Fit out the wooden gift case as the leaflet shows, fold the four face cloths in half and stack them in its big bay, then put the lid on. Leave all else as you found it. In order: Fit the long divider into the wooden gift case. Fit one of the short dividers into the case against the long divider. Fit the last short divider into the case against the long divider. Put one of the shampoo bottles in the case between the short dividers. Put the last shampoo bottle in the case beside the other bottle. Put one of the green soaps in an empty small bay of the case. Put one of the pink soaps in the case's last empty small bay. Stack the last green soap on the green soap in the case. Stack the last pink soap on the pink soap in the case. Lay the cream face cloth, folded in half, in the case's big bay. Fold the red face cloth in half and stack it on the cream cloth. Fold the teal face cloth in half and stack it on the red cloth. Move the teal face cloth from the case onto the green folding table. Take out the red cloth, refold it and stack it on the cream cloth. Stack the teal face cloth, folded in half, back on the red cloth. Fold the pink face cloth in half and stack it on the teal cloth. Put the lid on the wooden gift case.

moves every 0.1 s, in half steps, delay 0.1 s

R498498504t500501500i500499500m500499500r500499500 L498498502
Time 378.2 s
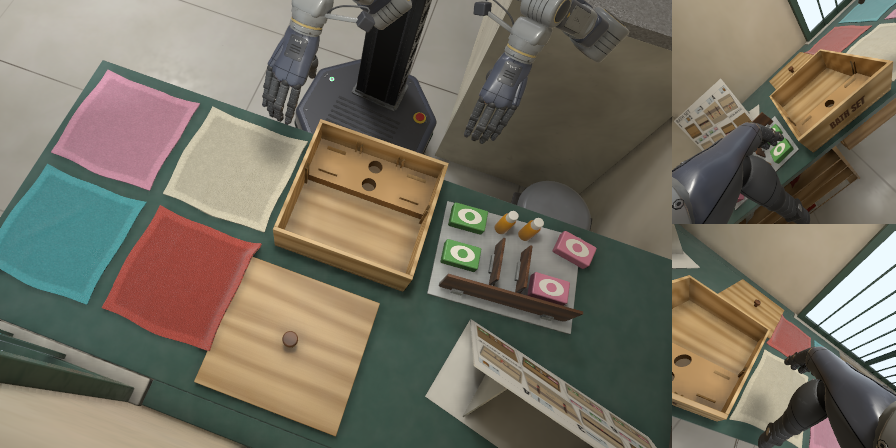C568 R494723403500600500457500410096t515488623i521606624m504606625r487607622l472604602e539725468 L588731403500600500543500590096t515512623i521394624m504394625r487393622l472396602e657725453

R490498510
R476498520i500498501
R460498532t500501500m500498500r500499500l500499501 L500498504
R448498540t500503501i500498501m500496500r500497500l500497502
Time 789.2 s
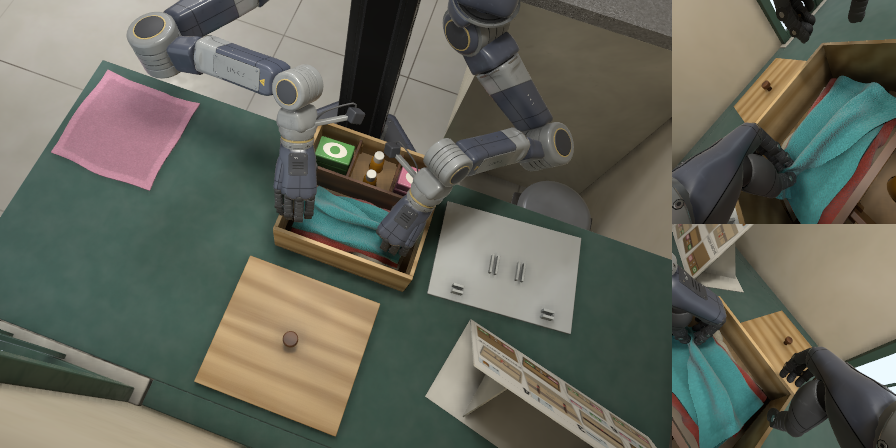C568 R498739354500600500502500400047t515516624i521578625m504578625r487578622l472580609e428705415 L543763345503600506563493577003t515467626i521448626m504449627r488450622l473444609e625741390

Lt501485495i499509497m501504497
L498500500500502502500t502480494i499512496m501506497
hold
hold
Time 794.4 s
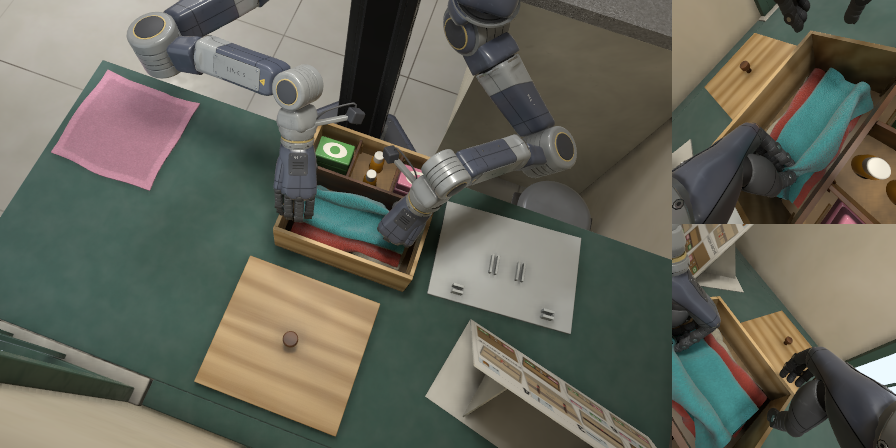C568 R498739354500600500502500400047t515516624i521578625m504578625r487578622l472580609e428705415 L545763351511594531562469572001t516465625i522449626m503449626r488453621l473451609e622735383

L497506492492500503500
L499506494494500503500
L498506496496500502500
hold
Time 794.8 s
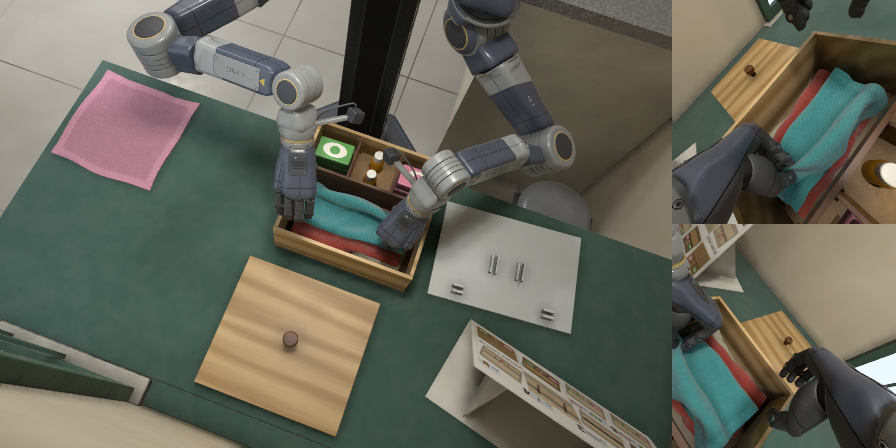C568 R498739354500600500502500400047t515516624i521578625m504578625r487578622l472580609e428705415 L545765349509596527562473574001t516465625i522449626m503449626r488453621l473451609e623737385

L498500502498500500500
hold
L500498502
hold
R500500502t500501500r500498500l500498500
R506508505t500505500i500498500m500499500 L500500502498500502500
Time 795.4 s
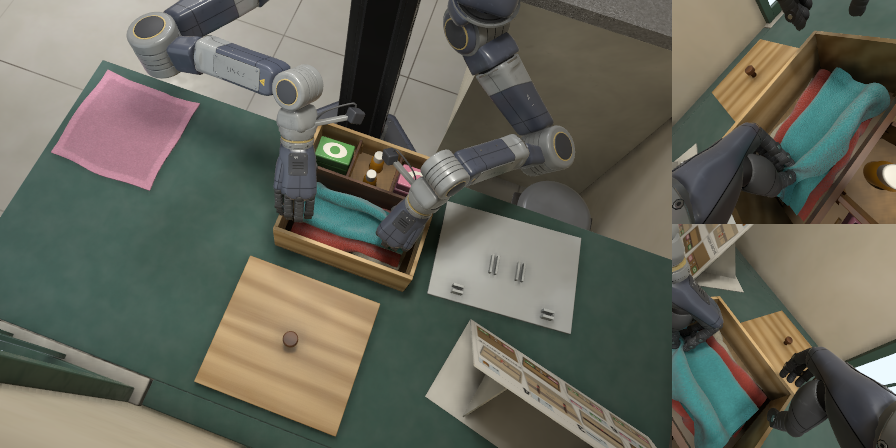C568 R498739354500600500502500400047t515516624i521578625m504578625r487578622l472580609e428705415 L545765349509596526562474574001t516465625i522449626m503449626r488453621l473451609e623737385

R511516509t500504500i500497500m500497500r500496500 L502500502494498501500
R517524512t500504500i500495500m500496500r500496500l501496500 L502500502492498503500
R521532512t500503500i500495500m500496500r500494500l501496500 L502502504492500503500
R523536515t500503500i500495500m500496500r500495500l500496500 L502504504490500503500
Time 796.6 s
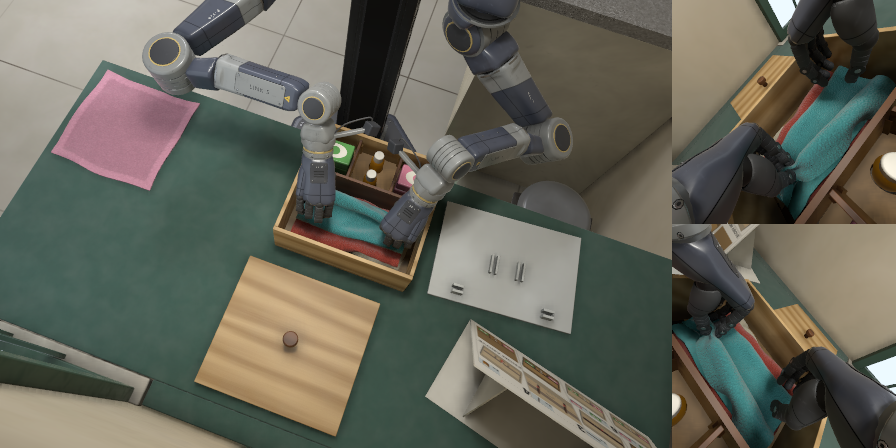C568 R508761360500600498502498400020t515528624i521563625m504564625r488562622l472565609e433717413 L545768349502600504563496578001t516465625i522449626m503448626r488453621l473451609e628745397

R503532506496500502500t500504500e502516502 L502506502487500505500
R501528506t501506499i500497499e504516502 L502504502490500503500
R500520502498500502500t500502500i500499500 L502504502494500501500
Rt500503500i500498500m500499500r500494500l500495500 L500504502496500502500
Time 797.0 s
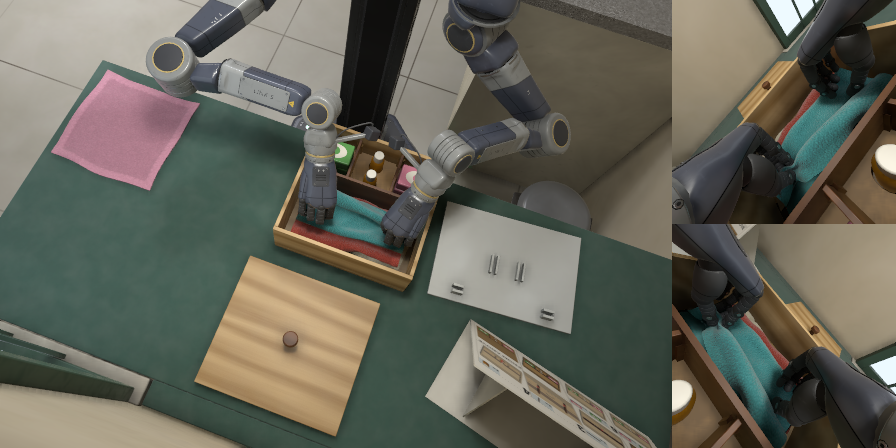C568 R509768361499600496502496400012t515534624i521560625m504561625r488561622l472563609e433720413 L545768349499600496563504578001t516464625i522448626m503448626r488453621l473451609e629748402

R500502502498500500500t500507498i500496499m500498499 L500502500
Rt501510497i500494498m500497499l500495500
Rt500506498i500496499r500497499l500497500
Rt500501500i500499500m500499500
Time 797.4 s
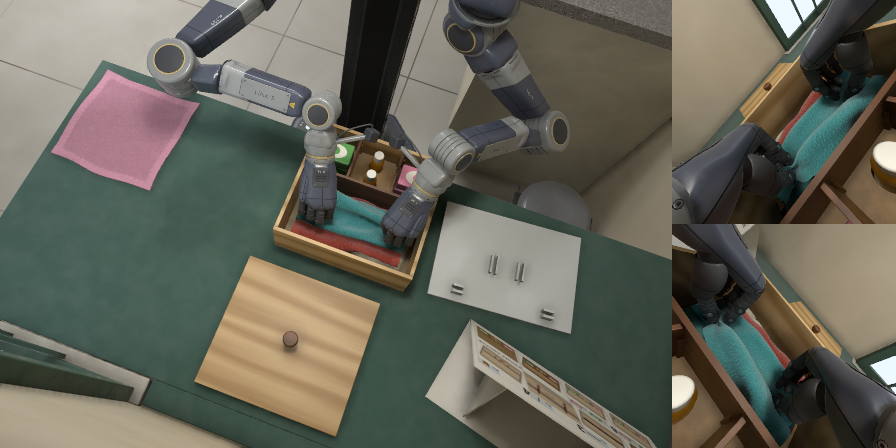C568 R509769361499600495502495400002t516540622i521556624m504559624r488556622l472558609e433720413 L545768349498600495563505578001t516464625i522448626m503448626r488453621l473451609e629749402

Rt500497501i500501501
Rr500499500
R498500500t499496501m500500501l500499500 Lt501482494
R498500498500502500500r500499500 L498502498502502498500t500488496i498506498m501502498r500496501l499496501
R497500494 L498502496t499496499i499496500m501496499r500492500l499493500
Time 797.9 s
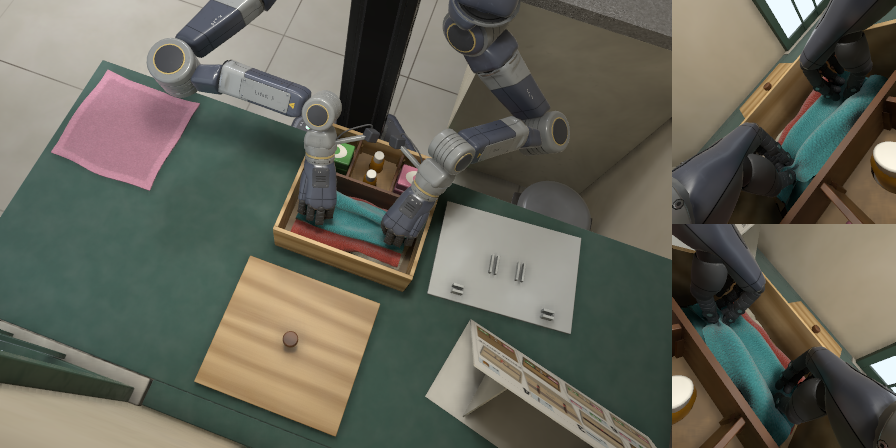C568 R509769360498600495501495400005t515537623i521556625m504558625r487554621l472556610e433720413 L545768349498600495563505577001t516465625i522448626m503448626r488452621l473450609e629748402

R497500492r500499500 L499502494t499502499i499490500m501491499r500488501l500487500
R495500491 L499502492t499500499i499493499m500494499r500492500l500493500
R495500489 L497500494t499505499i499488498m500491499r500491500l500493500
R493500487 L497500494t499503499i500494498m500496500r500495500l500495500
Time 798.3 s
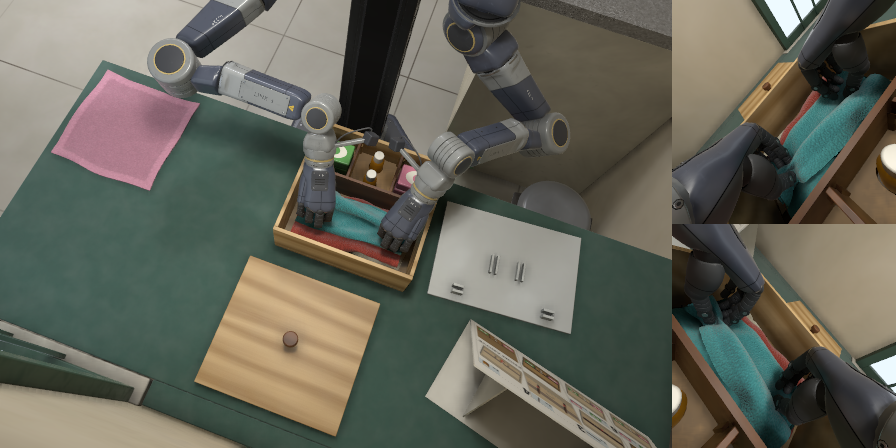C568 R508769358498600495501495400007t515535624i521556625m504558625r487553621l472555609e433720413 L545769348499600496564504577012t516467624i521440625m504440625r488441621l472440609e628748400

R493500487 L499502494t498507499i500492499m500493500r500493500l500492500
R493500487500500500500t500499500 L499502494t498507500i500493500m500494501r500493500l500492500
R495500487 L499500494t498508500i500492501m500493501r500494500l500494500
R495500489i500501500 L499500494t498509500i500491501m500492501r500494500l500494500
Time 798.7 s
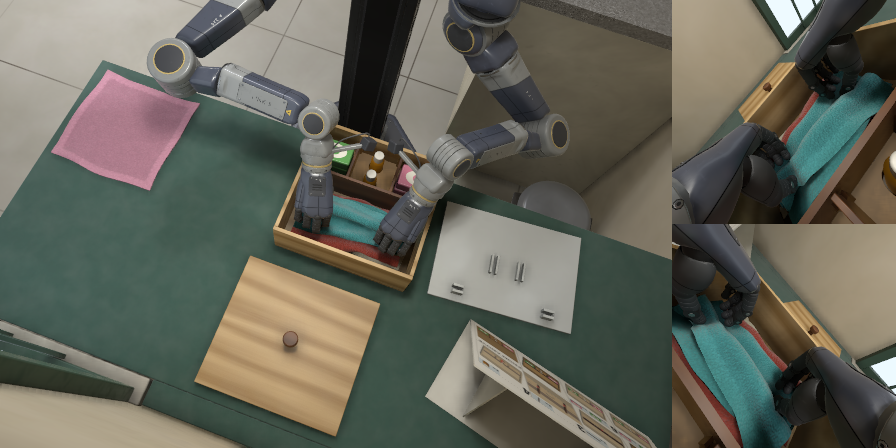C568 R507769355498600495501495400008t515534624i521556625m504558625r487553621l472555609e433720413 L544769346499600496564504577027t516474624i521431625m504433625r488433621l472431609e628748399

R497500492 Lt498509500m500493500r500496500
R497500494 L500502496i500495500
Rt500501500 L500500498i500496500
R498500500 L500500500t500494500i500502500m500503500r500504500l500504500e502494496
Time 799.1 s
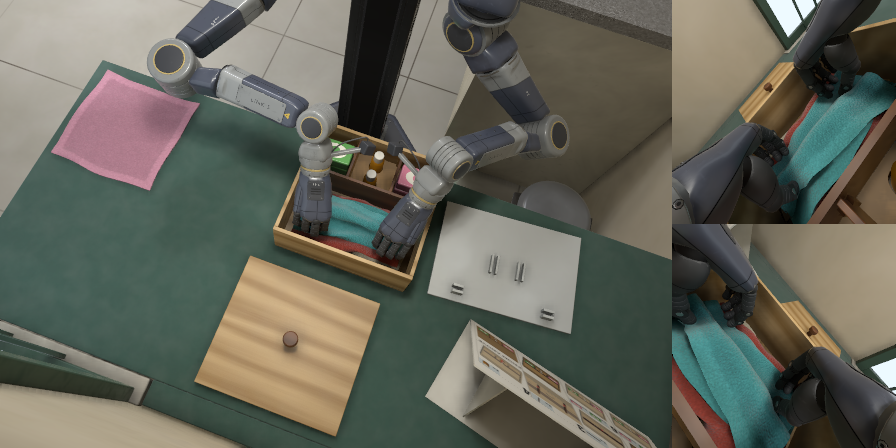C568 R506769354498600495501495400009t515533624i521556625m504558625r487553621l472555609e433720413 L544769345499600496564504577040t515480623i521424625m504426625r488429621l472427609e627747399

Lt501483498i500509499m500506499r500504500
Lt502473494i500515498m500509498
Lt502474492i500514497
Lt502483495m500507499r500503500l500503500
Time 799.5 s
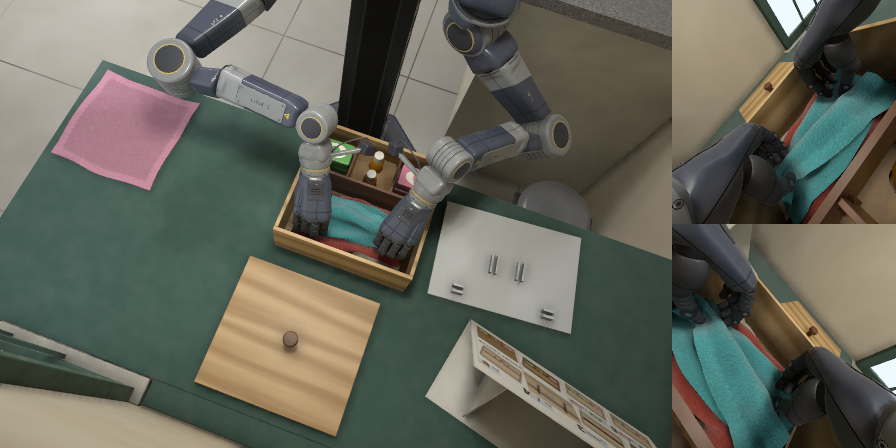C568 R506769353498600495501495400008t515533624i521556625m504558625r487553621l472555609e433720413 L544769345499600496563504577010t516460620i521436624m504434624r488433621l472431609e628747399

Lt500496500i500504500m500504500r500504500l500504500
Lt500500501i500502500r500504500l500504500
Lt499503501i500502500m500503500r500504500l500504500
Lt499503501r500504500l500504500
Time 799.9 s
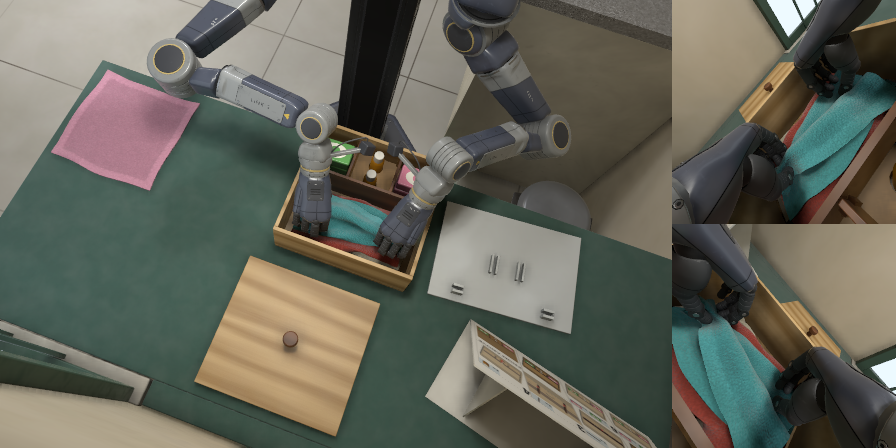C568 R506769353498600495501495400008t515534624i521556625m504558625r487553621l472555609e433720413 L544769345499600496564504577010t516461621i521436624m504436625r488437622l472435609e628747399

R500498502 L500498502t499503501i500501500m500502500r500502500l500502500
R498494502502500500500 L498494502502500500500t499508502i500497501m500498500r500497500l500496500
R498488504504498498500e498484498 L498490502504498500500t499514502i500493501m500493500r500491500l500490500
R498482504504498498500t500499500i500503500m500502500r500504500l500503500e498484498 L500486500506498499500t499516502i500492501m500491500r500490500l500490500
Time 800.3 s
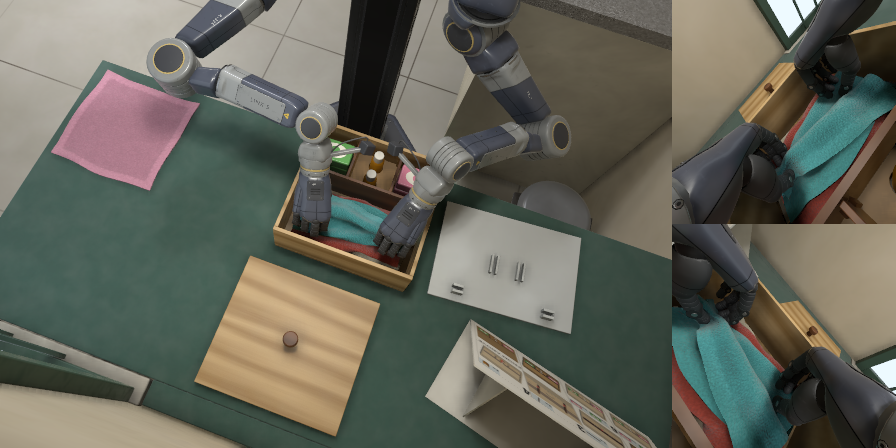C568 R506768354499600497501497400008t515534624i521557625m504558625r487553621l472555609e433718413 L544768345498600497563503578019t516468623i521433625m504434625r488435622l473433609e627746397

R499476506504500498500t500495500i500507500m500506500r500509500l500508500e498488498 L500482498506500497500t499514501i500494500r500492500l500492500
R501474506504500498500t500494500i500508500m500507500l500512500e500486496 L498480498504500496500t500507501i500497500
R503478508504500498500t500494501i500507501m500507501r500509500l499510500 L498480500504500498500t500502500
R503482510504500498500t500495500i500506500m500506500r500509500l501508500 L498484502504500498500
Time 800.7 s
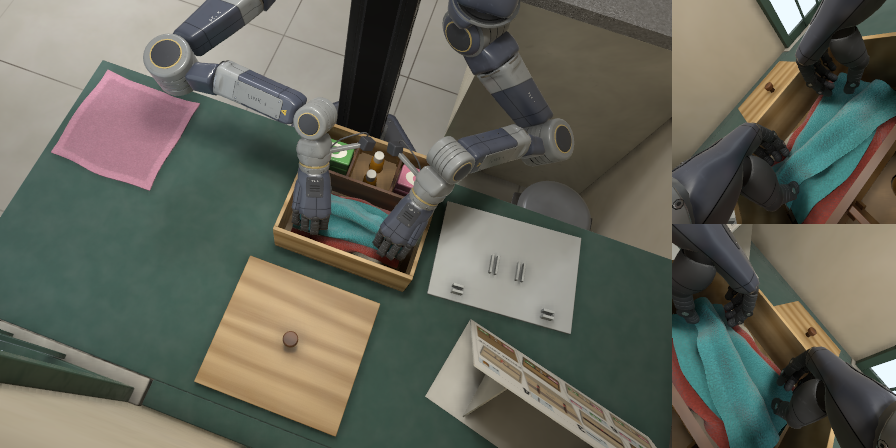C568 R506763355500600500501500400021t515528624i521565625m504565625r487562621l472566610e433715412 L544764345500600502563499578038t515480624i521427625m504427625r488427622l473425609e627742393

R502488514504500498500t500494500i500506500m500506500r500509500l501507500 L498488502504500498500t500499500
R502494516504500498500t500495500i500506500m500505500r500507500l501506500 L500490502
R504498515504500498500t500495500m500504500r500505500l500505500
R505500513t500496500i500504500m500504500r500504500l500504500
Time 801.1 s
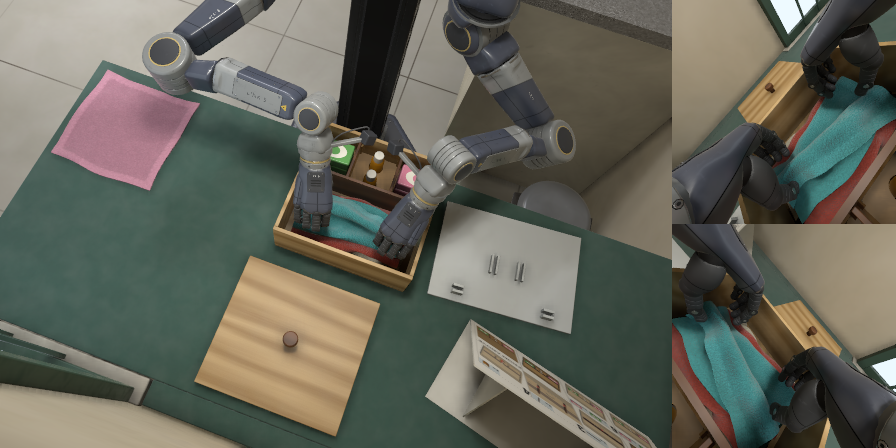C568 R507762357501600503502503400034t515522624i521571625m504571625r487572621l473574610e433715412 L544762345501600504563497578037t515479624i521427625m504427625r488427622l473425609e626741391

R503502510
Ri500502500
L498498502
R500498502
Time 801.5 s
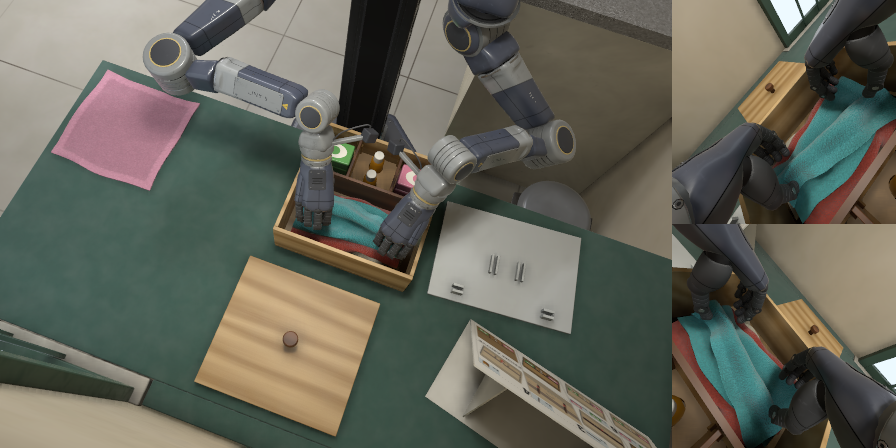C568 R507762359501600504502504400039t515520624i521574625m504574625r487574621l473576610e433715412 L544762345501600504563497578037t515479624i521427625m504427625r488427622l473425609e626741391

hold
R500500504 L500500502
R501502508502500498500 L500502500
R503508512 L498506500498502500500
R502514514 L498510500
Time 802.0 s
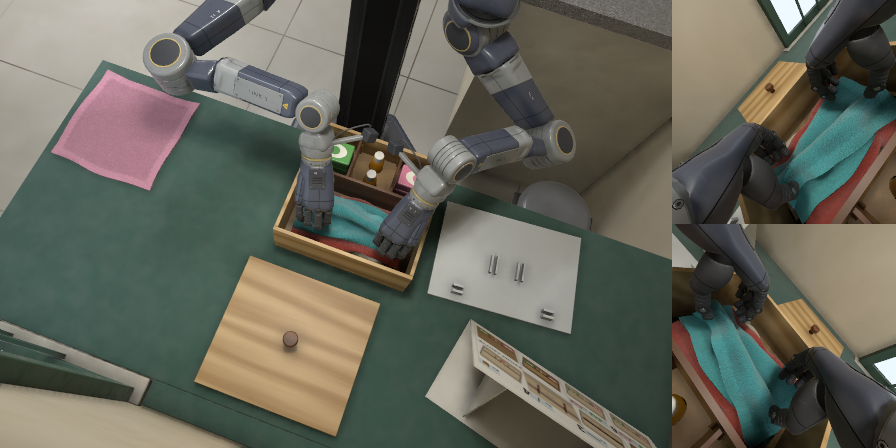C568 R508762359502600505502505400039t515520624i521574625m504574625r487574621l473576610e433716413 L544762344501600503563497578037t515479624i521427625m504427625r488427622l473425609e626741391

R503520512 L498512500
R503520508 L498510502
R501516506 L500506502
hold
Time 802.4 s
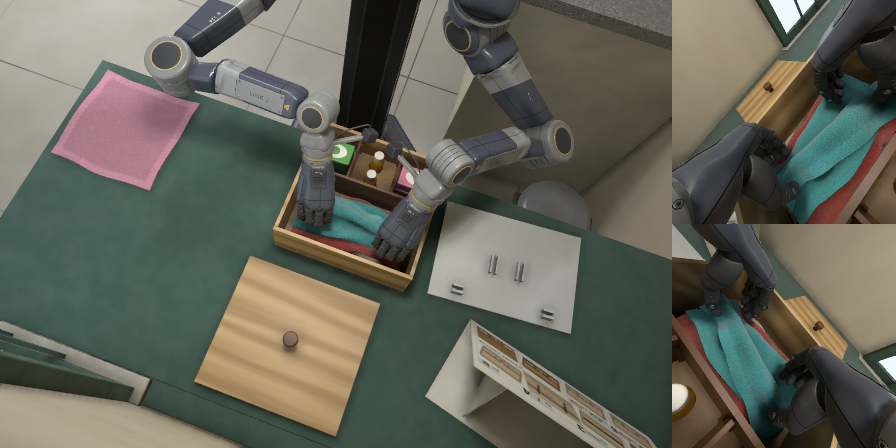C568 R508767361502600505502505400039t515520624i521574625m504574625r487574621l473576610e433719413 L543765344501600503564497577037t515479624i521427625m504427625r488427622l473425609e626743392

L500498502
Rt500503500i500498500m500498500r500498500l500499500 Lt500498500i500502500m500502500r500503500l500502500
Rt500505500i500496500m500495500r500495500l500497500 Lt500495500i500504500m500504500r500505500l500504500
Ri500496500 Li500505500m500504500r500505500l500504500
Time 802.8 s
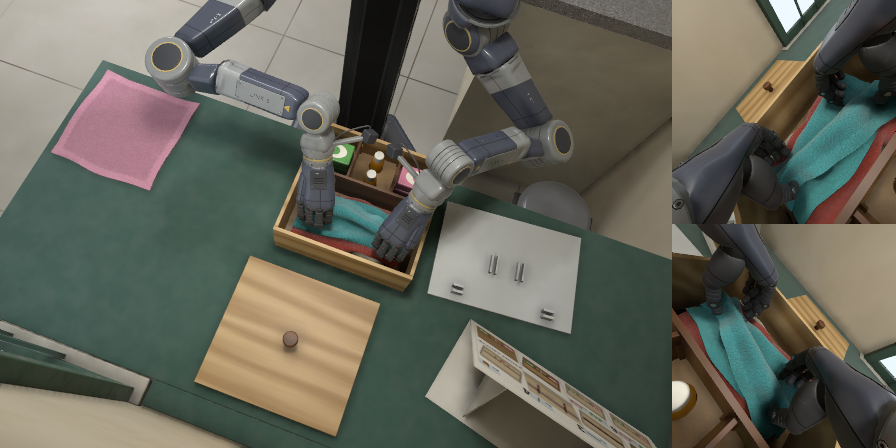C568 R508767361502600505502505400035t515522624i521572625m504572625r487572621l472575610e433719413 L544765344501600503564497577034t515478624i521429625m504429625r488429622l473427609e626743392

Rt500504500i500496500m500495500r500495500l500496500 Lt500496500i500504500m500504500r500505500l500504500
Rt500504500i500496500m500495500r500495500l500496500 Lt500496500i500504500m500504500r500505500l500505500
Ri500496500m500495500l500496500 Lt500496500i500505500m500504500r500505500l500505500
Rt500504500i500496500m500495500r500495500l500495500 Lt500496500m500504500r500505500l500505500
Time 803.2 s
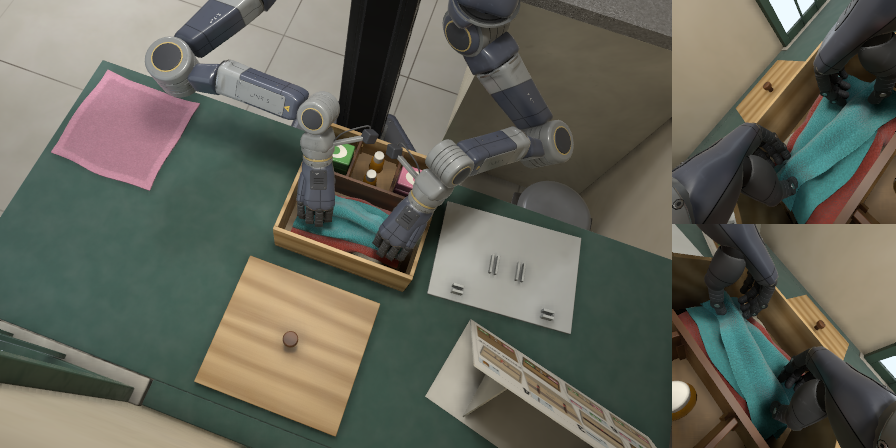C568 R508767361502600505502505400025t515527624i521567625m504566625r487566621l472570610e433719413 L544765344501600503564497577023t515472624i521435625m504434625r488436622l473432609e626743392

Rt500504500i500496500m500495500r500495500l500495500 Lt500496500i500505500m500504500r500505500l500505500
Rt500504500i500496500m500495500l500494500 Lt500496500i500505500m500504500r500505500l500506500
Rt500504500i500496500m500495500r500495500l500494500 Lt500496500i500505500m500504500r500506500l500506500
Rt500504500i500496500m500495500r500495500l500494500 Lt500496500i500505500m500504500r500506500l500506500
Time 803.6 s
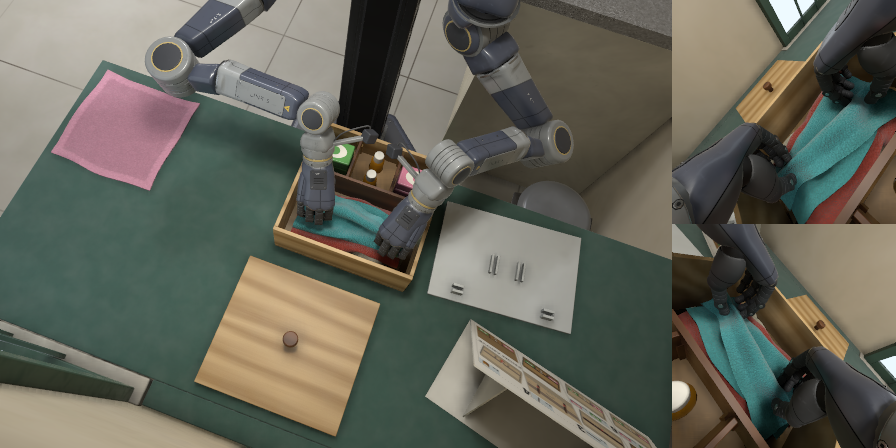C568 R508767361502600505502505400015t515531624i521563625m504560625r487561621l472564610e433719413 L544765344501600503564497577013t515468624i521441625m504439625r488442622l473439610e626743392

Rt500504500i500496500m500495500r500495500l500494500 Lt500496500i500505500m500504500r500506500l500506500
Rt500504500i500495500m500495500r500495500l500494500 Lt500495500i500505500m500504500r500506500l500506500
Rt500504500i500495500m500495500r500495500l500494499 Lt500495500i500506500m500505500r500506500l500506500
Rt500505500i500495500m500494500r500495500l500494499 Lt499494500i500506500m500505500r500506500l500506500
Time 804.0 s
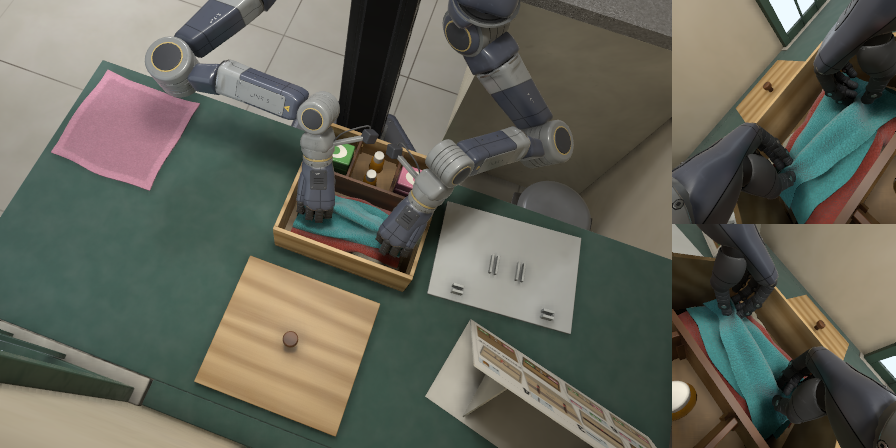C568 R508767361502600505502505400006t515535625i521558626m504554626r487554622l472556610e433719413 L544765344501600503564497577005t516465625i521445626m504443625r487449622l473447610e626743392

Rt500505500i500494500m500494500r500495500l501494500 Lt499493500i500507499m500505500
Rt500506499i500493499m500494499r500495500l501495500 Lt500492499i500508498m500505500
Rt500503499i500492499m500494499r500496500 Lt500496499m500506500
Ri500491498r500497500 Lt500496498i499505499m500507499
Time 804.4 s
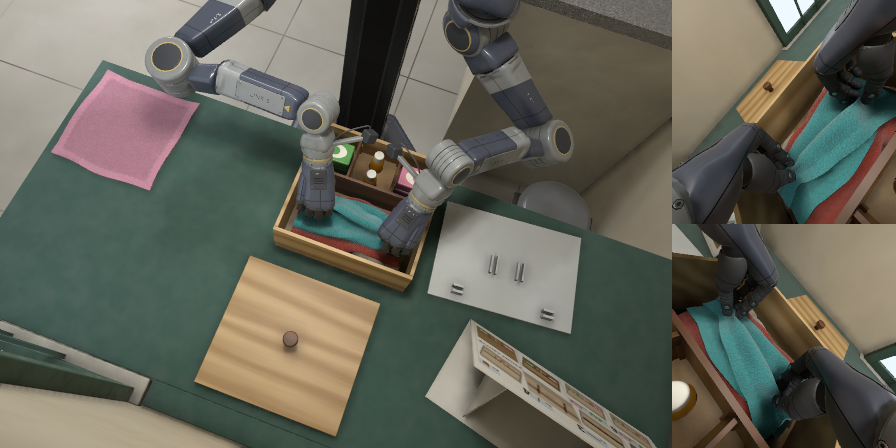C568 R508767361502600505502505400003t515535626i521555627m504551627r487548622l473550609e433719413 L544765344501600503564497577002t515465626i522447626m504447627r487453622l473451610e626743392

Rt500505499i500493498m500497498 Lt500488497i499507498m500503498
Rt500513497i499494498m500496498 Lt501480494i498510496m501503497
Rt501520494i499492497m500495497 Lt502474491i498513495m501505496
Rt502525491i498490495m501493496 Lt502475491
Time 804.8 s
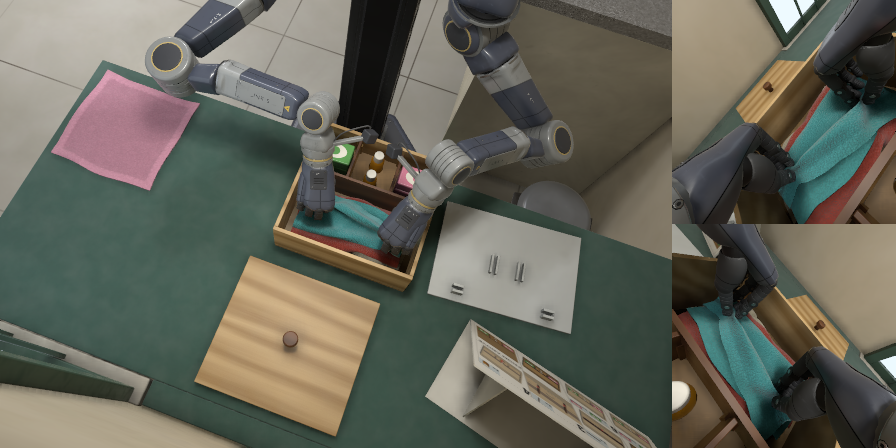C568 R508767361502600505502505400001t515534626i522551626m503550627r487547622l473549609e433719413 L544765344501600503564497577001t515463626i520447626m504447626r487453622l473451610e626743392

Rm501492496
hold
hold
hold
hold
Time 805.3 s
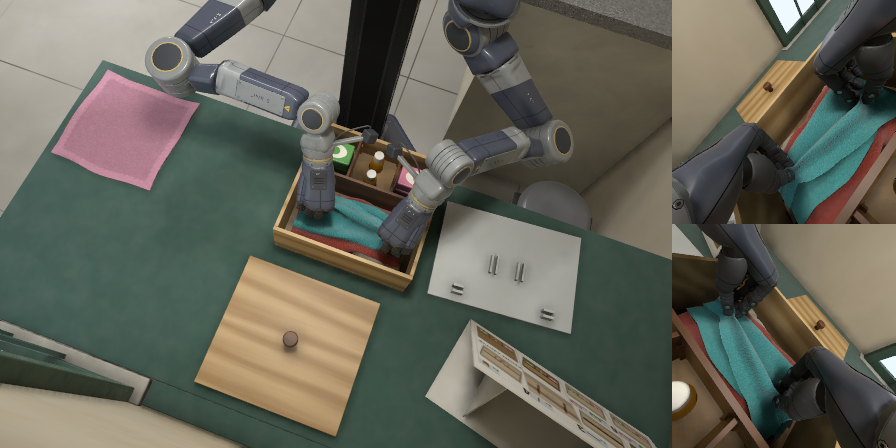C568 R508767361502600505502505400001t514534626i520551626m504550627r487547622l473549609e433719413 L544765344501600503564497577001t514463626i520448626m504448626r487453622l473451610e626743392

R498492500 L500494502
R496484496 L500486500
R497476494498502500500e496484498 L498480500
R495472491e498478496 L498476500
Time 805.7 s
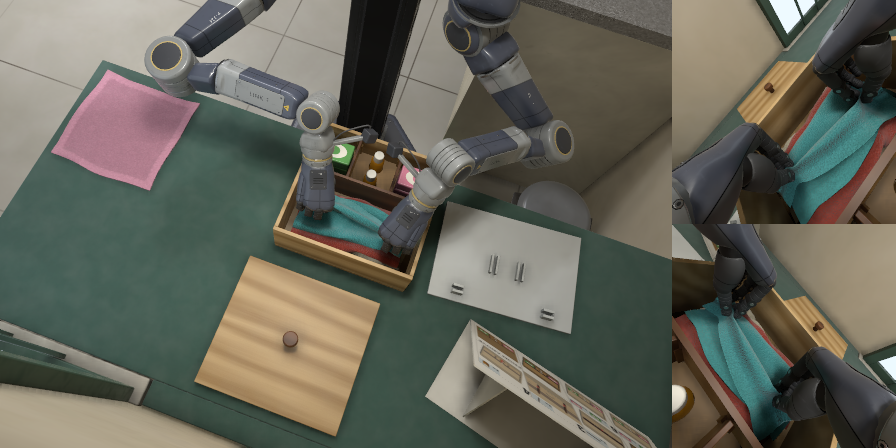C568 R508764360502600504501504400001t514534626i520551626m504550627r487547622l473549609e433717413 L543763344501600503564497577001t514463626i520448626m504448626r487453622l473451610e626741391

R495466491496500502500 L498470500
R495462491 L498466498498498500500
R495458493 L498462500
R495456493498500500500 L500458502498500500500e502472482
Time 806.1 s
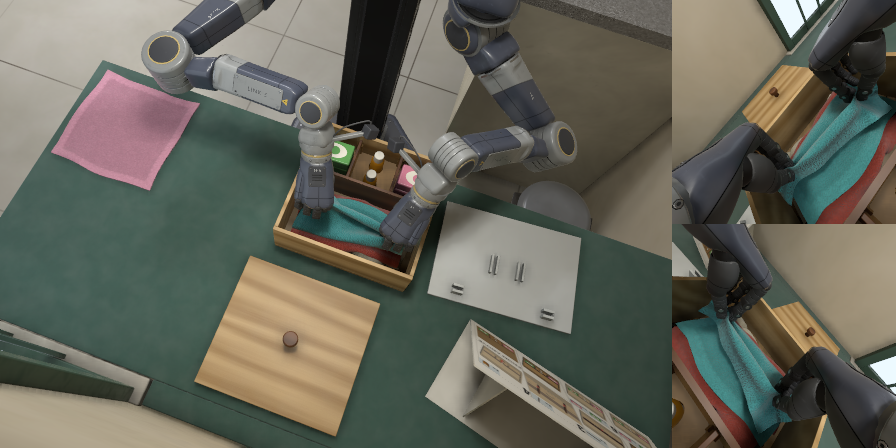C568 R507756358501600502501502400001t514534626i520551626m504550627r487547622l473549609e433713412 L543756343501600502563498578001t514463626i520448626m504448626r487453622l473451610e625738387

R497454494 L500454502e504472482
R498452496498500502500 L500452502498500502500e500472482
R498452498498500502500 L500452502
R498452500 L500452504
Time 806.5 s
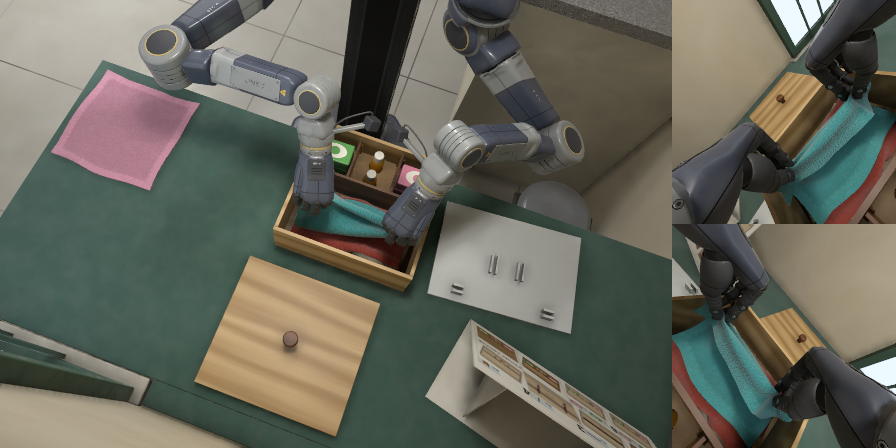C568 R507746356500600501501501400001t514535626i520551626m504550627r487547622l473549609e433708411 L543746343500600500563500578001t514463626i520448626m504448626r487453622l473451610e626731384

R498452502498500500500 L499452506
R500452504e500470496 L501452508498500500500
R501452508 L503452510
R503452512 L503454512
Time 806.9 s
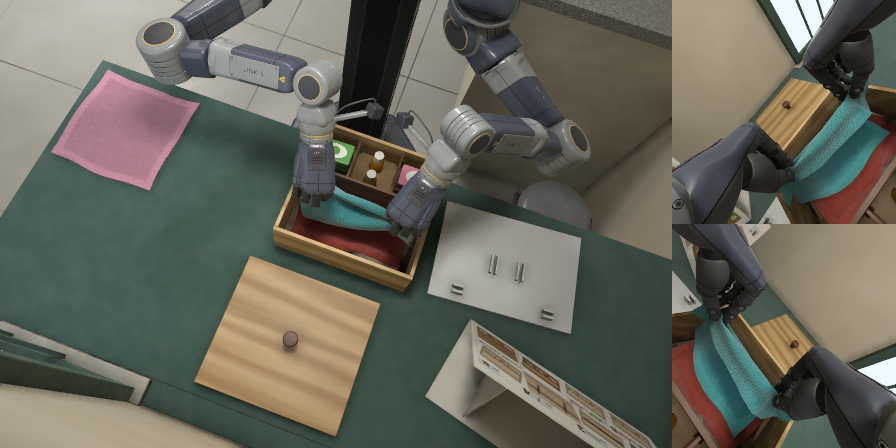C568 R507736357500600500501500400001t514535626i520551626m504550627r487547622l473549609e434702410 L544735344500600500563500578001t514463626i520448626m504448626r487453622l473451610e625725380

R503454512 L503454512
R503454512498500500500 L503452510
R503454512 L503454510498500500500e501466490
R503456512 L503456512
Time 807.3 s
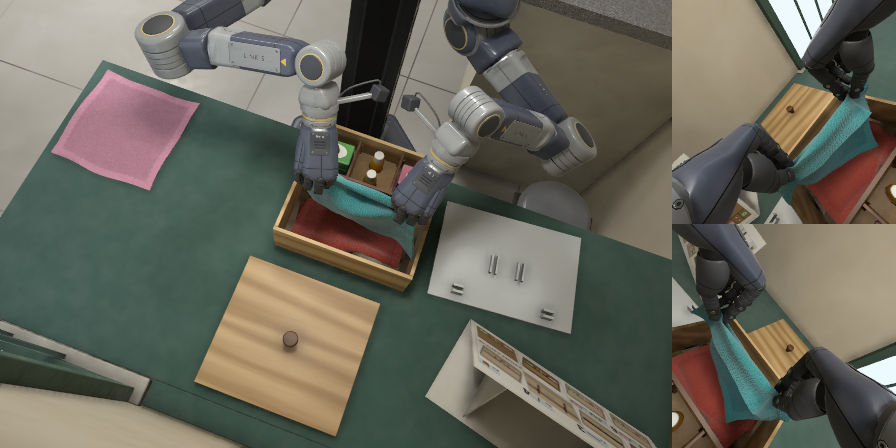C568 R507726359500600499501499400001t514535626i520551626m504550627r487547622l473549609e435697410 L544726346500600499563501578001t514463626i520448626m504448626r487453622l473451610e625718378

R501460510 L503460512
R501466508e504476500 L501466508
R501474508500500502500 L501474506
R501478506 L501478506
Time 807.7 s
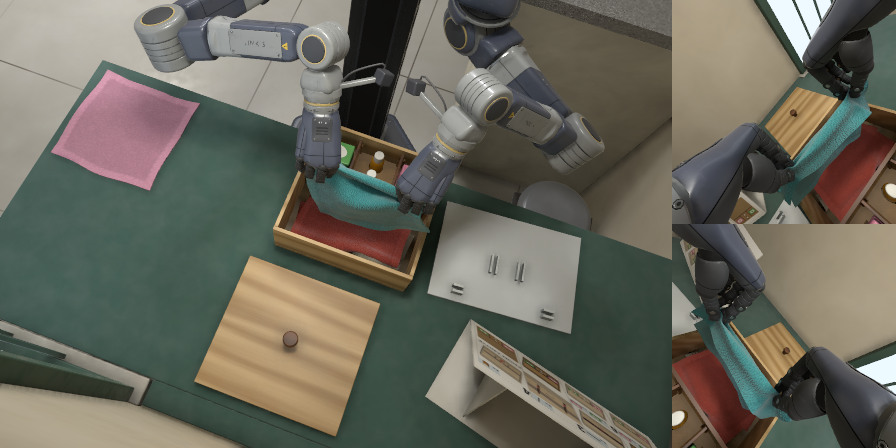C568 R508719360500600499501499400001t514535626i520551626m504550627r487547622l473549609e436692410 L545718347500600499563501578001t514463626i520448626m504448626r487453622l473451610e624713376

R501488506
L500496504
hold
R498498502
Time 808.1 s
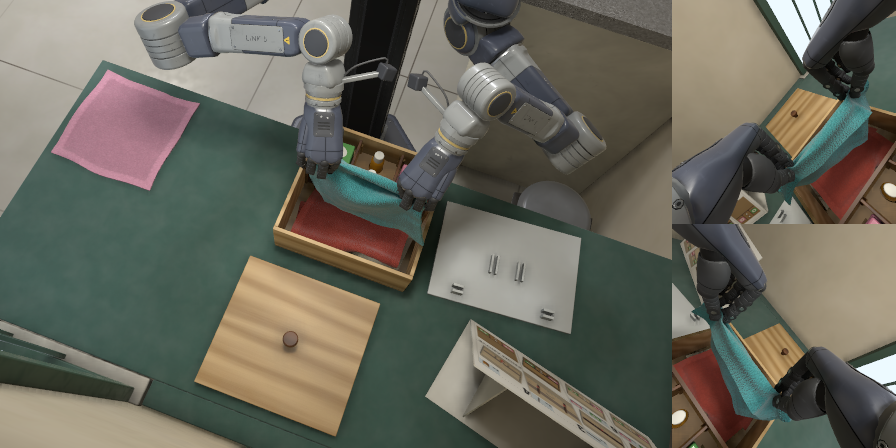C568 R508717361500600499501499400001t514535626i520551626m504550627r487547622l473549609e436691410 L545717348500600499563501578001t514463626i520448626m504448626r487453622l473451610e624712376

hold
hold
hold
hold
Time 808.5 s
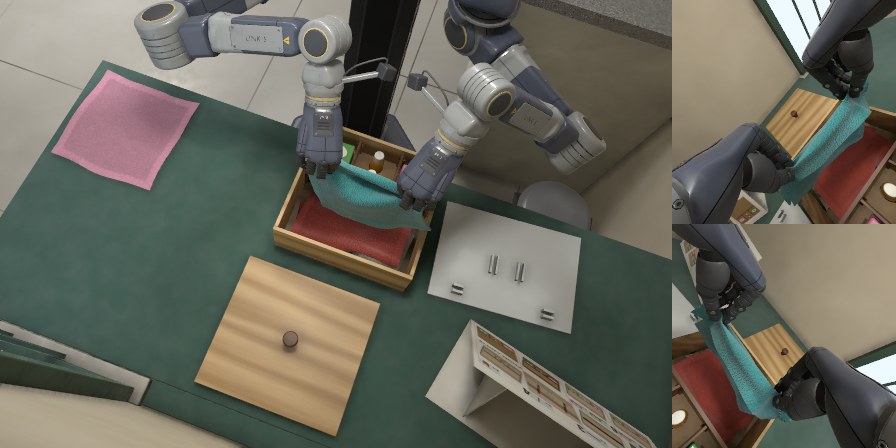C568 R508717361500600499501499400001t514535626i520551626m504550627r487547622l473549609e436691410 L545717348500600499563501578001t514463626i520448626m504448626r487453622l473451610e624712376

hold
hold
hold
hold
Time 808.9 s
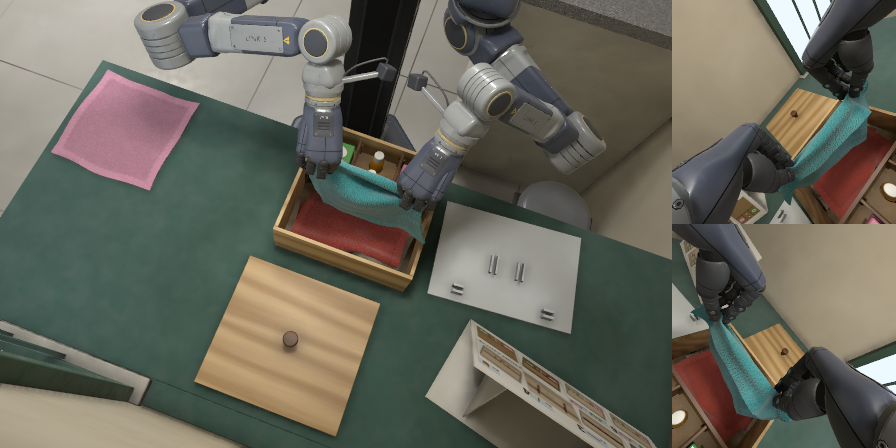C568 R508717361499600499501499400001t514535626i520551626m504550627r487547622l473549609e436691410 L545717348500600499563501578001t514463626i520448626m504448626r487453622l473451610e624712376

hold
hold
hold
hold
